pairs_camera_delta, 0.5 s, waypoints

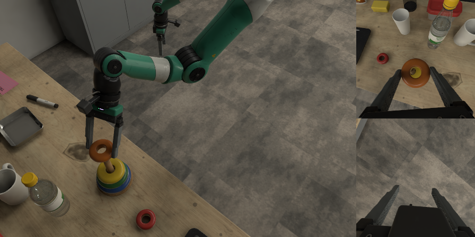R -82 -377 1443, 0 59 81, 15 -80 58, 80. L -210 83 748, -19 89 41, -93 -29 21, 69. Base. Camera 1719, 0 -58 -81

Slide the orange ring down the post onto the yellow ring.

R: position x=+0 y=+0 z=+0 rotation rx=+0.1 ry=+0.0 rz=+0.0 | L: position x=+9 y=+15 z=-8 rotation rx=-0.3 ry=-1.3 rz=-1.9 grip=-10 | base forward=+0 left=+0 turn_left=+0.0
